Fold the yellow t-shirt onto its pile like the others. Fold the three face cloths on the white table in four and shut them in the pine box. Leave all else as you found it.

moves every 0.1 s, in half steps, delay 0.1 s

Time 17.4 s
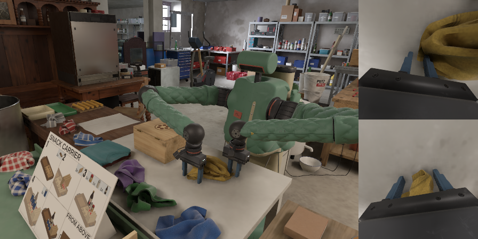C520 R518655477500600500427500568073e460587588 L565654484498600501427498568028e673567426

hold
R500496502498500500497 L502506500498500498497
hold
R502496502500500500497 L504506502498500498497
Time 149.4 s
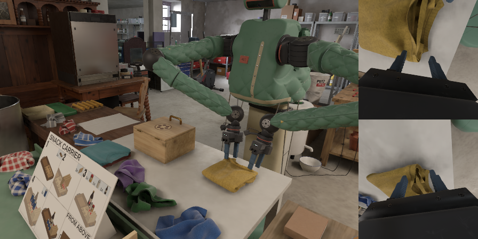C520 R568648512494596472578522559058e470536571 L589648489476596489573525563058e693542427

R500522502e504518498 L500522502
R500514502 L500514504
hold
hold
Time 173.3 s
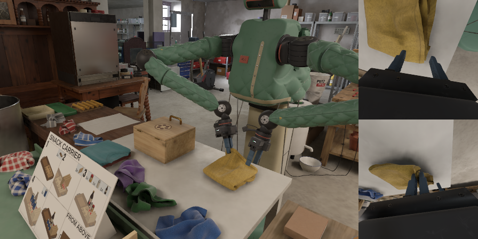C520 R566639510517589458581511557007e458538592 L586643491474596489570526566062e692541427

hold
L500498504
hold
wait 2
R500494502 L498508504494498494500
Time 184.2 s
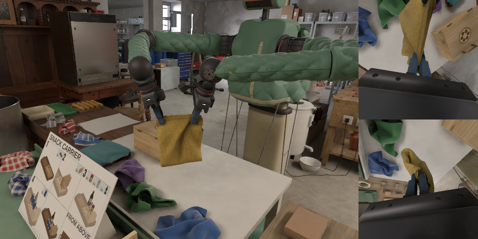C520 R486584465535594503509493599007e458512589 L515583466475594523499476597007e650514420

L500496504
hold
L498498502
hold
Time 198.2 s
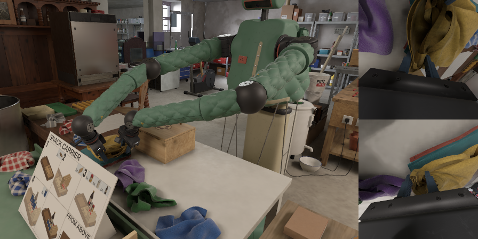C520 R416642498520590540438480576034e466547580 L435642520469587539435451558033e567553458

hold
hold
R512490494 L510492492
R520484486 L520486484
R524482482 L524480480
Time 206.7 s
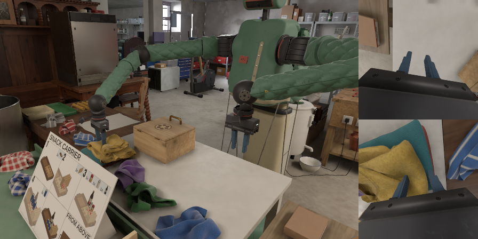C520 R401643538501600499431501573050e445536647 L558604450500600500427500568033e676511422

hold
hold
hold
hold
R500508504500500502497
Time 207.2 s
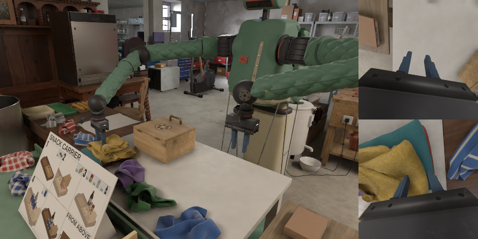C520 R401643538501600499431501573047e445536647 L558604450500600500427500568033e676511422

hold
R500508506502500502497
hold
R500508506502502502497
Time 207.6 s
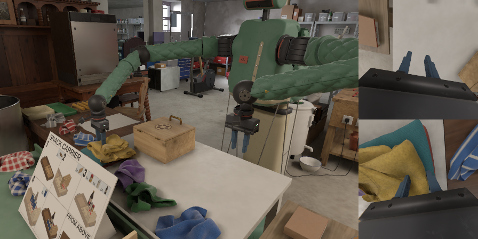C520 R401643538501600499431502572042e445536647 L558604450500600500427500568033e676511422

hold
R498508508502500502497
hold
R498508508502500502497
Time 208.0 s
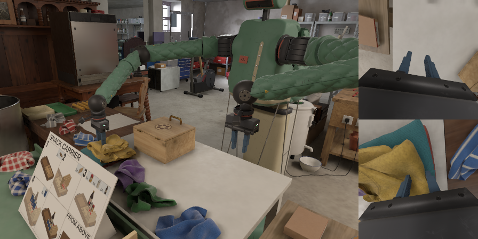C520 R401643537501600499431502573038e445536647 L558604450500600500427500568033e676511422

hold
R498508508502500502497
hold
R500508508502500502497
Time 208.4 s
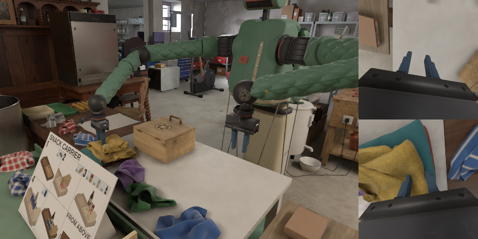C520 R401643537501600499431502573035e445536647 L558604450500600500427500568033e676511422

hold
R498508508504500502497
hold
R498508508502500502497
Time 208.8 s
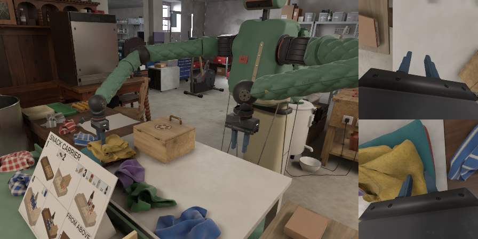C520 R401643537501600499431502573031e445536647 L558604450500600500427500568033e676511422

hold
R500508508502500502497
hold
R498508508502500502497
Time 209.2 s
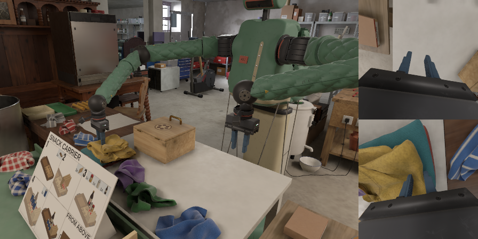C520 R401643537501600499431502573028e445536647 L558604450500600500427500568033e676511422

hold
R498508508502500502497
hold
R500506508504500502497
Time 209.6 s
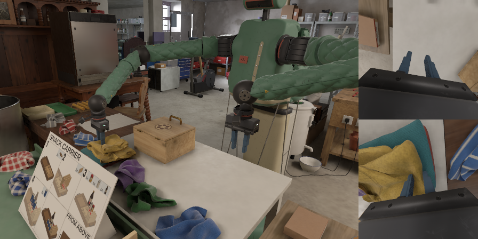C520 R401643537501600499431502573024e445536647 L558604450500600500427500568033e676511422

hold
R500508508502500500497
hold
R498506508502500502497
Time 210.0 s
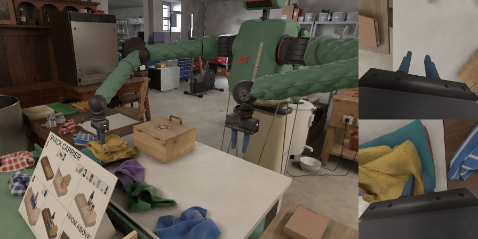C520 R401643538501600499431501573021e445536647 L558604450500600500427500568033e676511422

hold
R500506506502500502497
hold
R500506506502500500497
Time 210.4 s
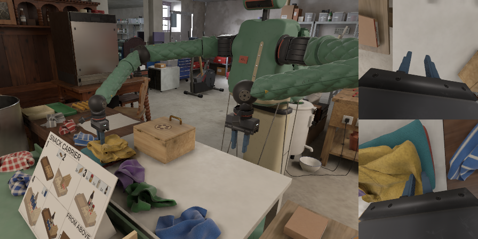C520 R401643538500600499431501573017e445536647 L558604450500600500427500568033e676511422

hold
R500506508502500502497
hold
hold
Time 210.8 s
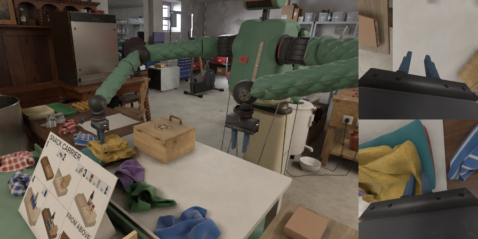C520 R401643538500600499431501572015e445536647 L558604450500600500427500568033e676511422

R500506506500502500497
hold
R500506506502500500497
hold
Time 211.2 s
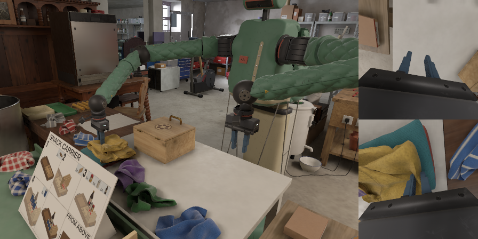C520 R401643538500600499432501573014e445536647 L558604450500600500427500568033e676511422

hold
R500506508502500500493
R500506508502500500493
R500506506
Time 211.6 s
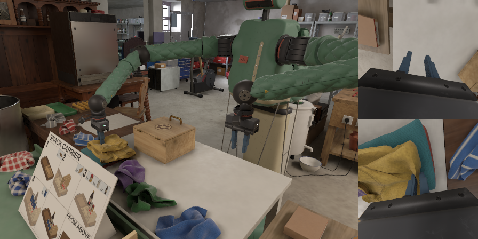C520 R401643538501600500431501573008e445536647 L558604450500600500427500568033e676511422

hold
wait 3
R492500508
R484492510
R480492510500498502500
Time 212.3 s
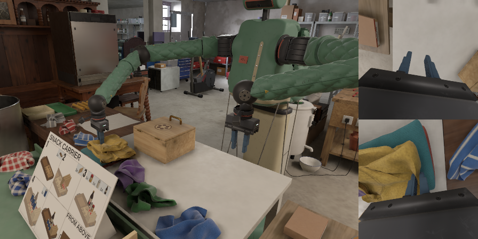C520 R400642538501600500431501573008e445536647 L558604450500600500427500568033e676511422

R478492508500496502500
R476494508500494500500
R476494508500494500500
R476496510500494500500
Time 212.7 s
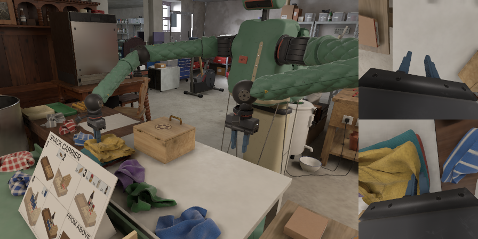C520 R395642539501600500429500571008e445536646 L558604450500600500427500568033e676511422

R478496508500494500500
R486498506
hold
hold
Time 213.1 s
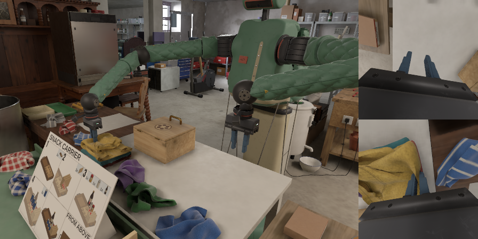C520 R391641541501600500427501568008e445537646 L558604450500600500427500568033e676511422

hold
hold
hold
R498500502
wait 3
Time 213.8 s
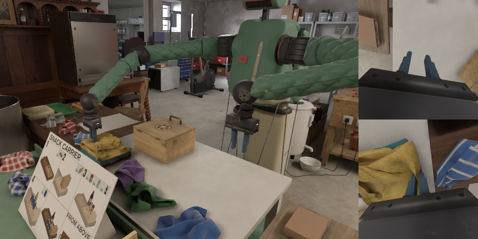C520 R391642541501600500427501568008e445537645 L558604450500600500427500568033e676511422

R502498502500500502522
hold
hold
hold
hold
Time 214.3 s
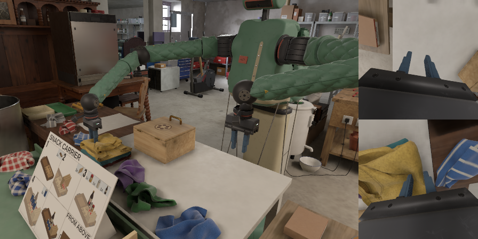C520 R391642540500600500427500568030e445537646 L558604450500600500427500568033e676511422

hold
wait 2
R500486502500500500511 L466496523500500502507
R502476502 L431498541502500504500
R500474502 L415498550504500504500e390496492
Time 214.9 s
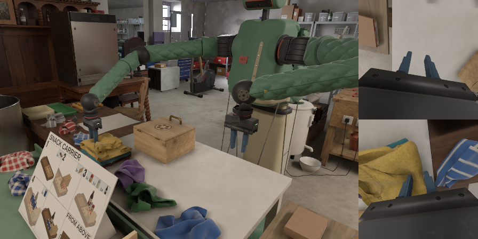C520 R391641541500600500427500568030e445536646 L555604452500600500427499568033e673511422

R500476502 L415498550e390494496
R502472502 L415494550502500504500e390500500
R504472502 L421496550502500504500e402506502
R504470500 L421496548504500506500e398506508
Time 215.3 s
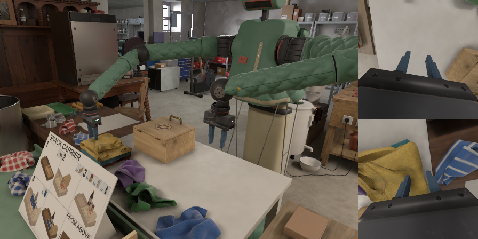C520 R391636540500600500427500568041e444534647 L536605462498600503427497568040e652510421

R504472502e500498480 L421498548e398508510
R502472500e500494480 L419496546504500504500e400510512
R502472498 L417496548504500506500e400512518
R508482490502500496500 L421500548e404514520
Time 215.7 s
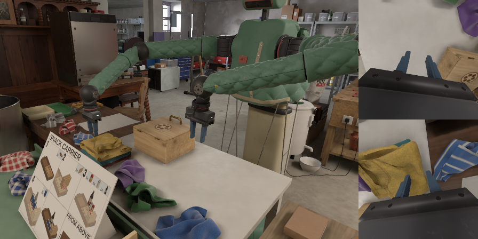C520 R391630540500600500427500568041e444530648 L518604472495600505427493568040e633510422

R512482478506502494500 L423500550502500504500e408516522
R513484472508504494500 L423502548504500506500e412522524
R513484472508504494500 L421502548504500506500e413522528
R511484472508504494500 L423500548504500506500e417520530
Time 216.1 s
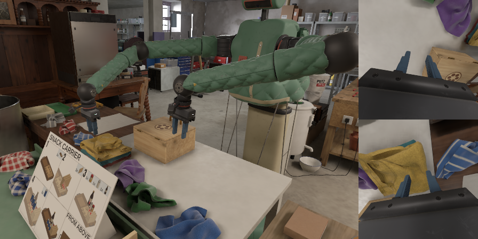C520 R392627536504600504428500569041e444529643 L500605483492599508427489567040e614512427

R511484472508504496500 L423500550504500506500e415524534
R511480470508504496500 L421498550504500506500e417522536
R513484472508504494500 L423502550504500506500
R513484472506504494500 L423500548504500506500
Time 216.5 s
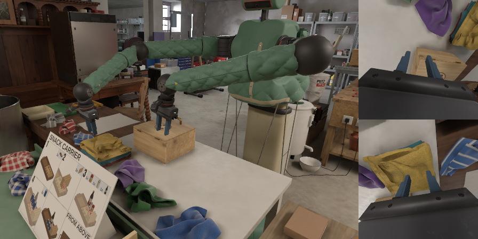C520 R394625530508599509430499571041e445529634 L482606494489599511427485567040e597514433

R513484472506504494500 L423502548504500506500
R513484472508504494500 L425504548e421530548
R515488470508504496500 L425510550504500504500e419526552
R519494470508504496500 L429518553504500504500
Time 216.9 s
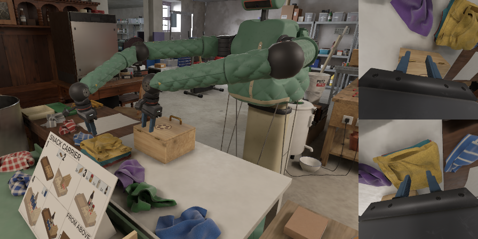C520 R396622524514598514432499574041e446529625 L464607504486598513428481567040e582519442

R523500470508504496500 L433528557504500504500
R523500470506502496500 L437528555504500504500
R523502468506502494500 L439532557504500504500e429548563
R523502470508504494500 L437532555504500504500e431546567
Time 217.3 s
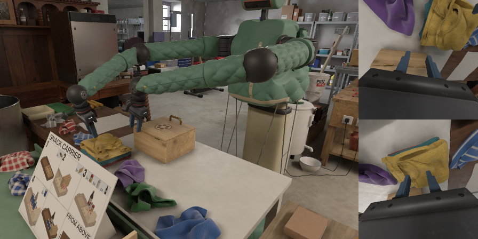C520 R400622517518597519434498575041e449531615 L448613516484597517428477566040e567525453

R525502467508502496500 L435532557504500504500e433552571
R523502470508502496500 L437532555504500504500e437556573
R521500472506502496500 L443528551504500502500e443552573
R516498482504502498500 L467516533502500502500
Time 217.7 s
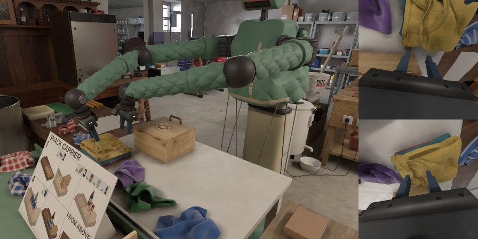C520 R404624510522595524435496576041e452533604 L434621528483596520429474565040e555533466

L492502510
hold
R504494500 L504494500
hold
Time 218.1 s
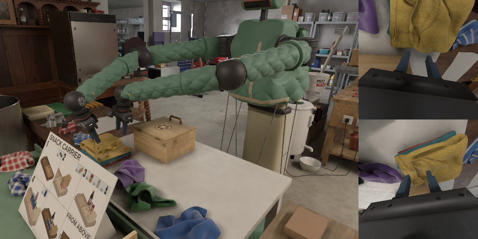C520 R406624507524594525436496577041e453534601 L429623533482596521429473565040e551535470

hold
L502498498
L504498496
hold
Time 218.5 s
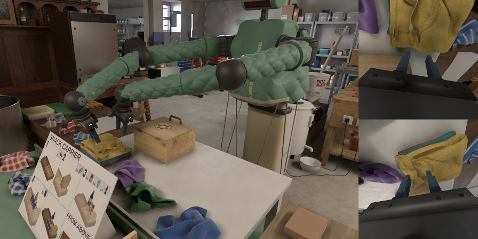C520 R406624507524594525436496577041e454534601 L429623533482596521429473565040e551535471

hold
hold
R506510498496502500495 L498512500498494496495
R510526496494504498500 L494528498498488494500
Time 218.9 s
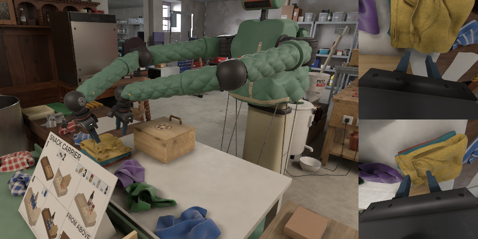C520 R406624507524594525436496577041e453534601 L429623532482596521429473565040e551535470

R510534498494504498500 L492536498498486492500
R510532496494502498500 L492534496498486492500
R510528496494502498500 L496532498498488494500
R510524496496502500500 L500528498498492496500e479528536
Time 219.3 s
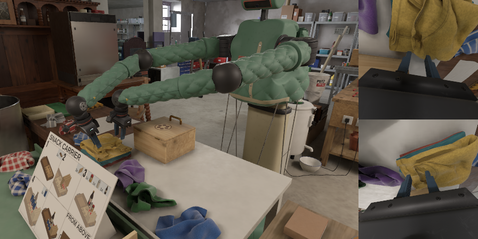C520 R407631506526594520438500578036e454539602 L426631532486597518421478558035e548540476

R508522500 L502524498
R506522502 L502520500
R504522502 L504524502
R502520502 L504522500
